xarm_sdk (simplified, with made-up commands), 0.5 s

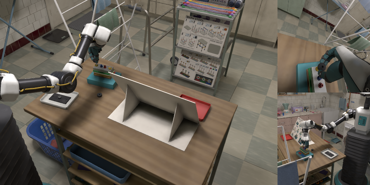R 613 -378 148, 0 0 -100, 75 66 0, 20, tips 15 29 124, 24 64 125, 6 64 125, -10 43 56, -22 42 51. Base. Camera -614 -804 993, 75 11 -65, 14 -99 -1
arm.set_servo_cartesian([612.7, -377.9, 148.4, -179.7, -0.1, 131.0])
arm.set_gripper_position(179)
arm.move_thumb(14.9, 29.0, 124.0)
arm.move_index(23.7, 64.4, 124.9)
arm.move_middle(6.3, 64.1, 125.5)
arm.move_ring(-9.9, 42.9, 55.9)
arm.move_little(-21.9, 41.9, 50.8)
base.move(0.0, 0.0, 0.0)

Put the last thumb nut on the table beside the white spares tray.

arm.set_servo_cartesian([534.6, -363.0, 128.7, -179.4, -0.1, 114.7])
arm.set_gripper_position(45)
arm.move_thumb(15.5, 41.1, 120.9)
arm.move_index(22.6, 60.4, 123.6)
arm.move_middle(6.5, 57.2, 122.3)
arm.move_ring(-9.9, 42.6, 56.2)
arm.move_little(-21.1, 41.1, 51.6)
base.move(-0.1, -0.1, 0.0)
